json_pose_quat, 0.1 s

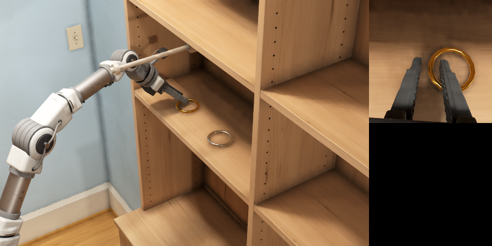R 701 163 1485, 70 -6 -71, -9 -100 0, 26. Camera -93 -1195 2495, 42 70 -58, 85 -52 -2
{"arm": {"position": [0.701, 0.163, 1.485], "rotation": [0.016, 0.924, -0.040, 0.380], "gripper": 0.026}}

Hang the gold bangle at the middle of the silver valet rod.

{"arm": {"position": [0.702, 0.163, 1.482], "rotation": [0.016, 0.923, -0.040, 0.383]}}
